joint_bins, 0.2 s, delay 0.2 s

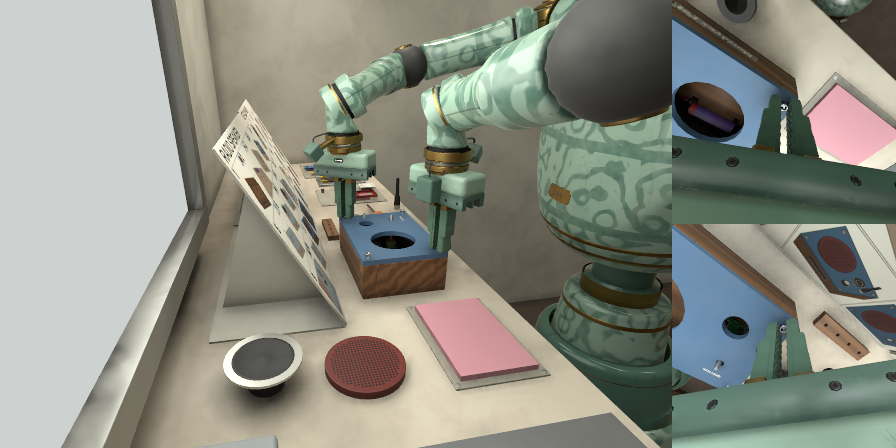R joints 84 22 -93 81 109 -96 30, 516 -96 884, -1 0 -100, 87 -49 0, 7. L joints 85 25 -101 114 102 -96 -30, 375 65 882, 1 0 -100, -50 86 0, 8. Torso joints 337. Base. Camera 556 629 1145, -3 -93 -37, -100 4 -3

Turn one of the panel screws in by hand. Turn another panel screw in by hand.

135 127 118 128 133 134 211 0 122 128 135 128 128 118 45 0 127 128 128 128
